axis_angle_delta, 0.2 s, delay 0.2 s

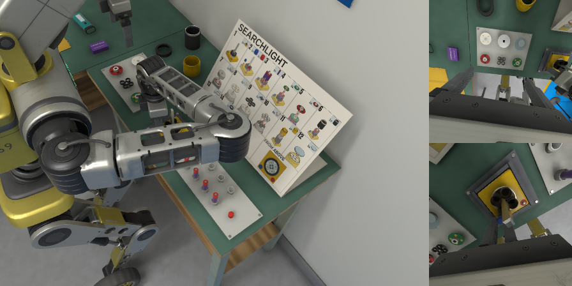R 293 -18 52, 0 -1 -100, -27 -96 1, 14. L 295 215 216, 0 0 -100, 0 -100 0, 110. Base. Camera 89 -610 860, 32 46 -83, 87 -49 6

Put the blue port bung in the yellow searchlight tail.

right gripper: 2.9
left position: 0.0 0.0 0.0
base: 0.0 0.0 0.0
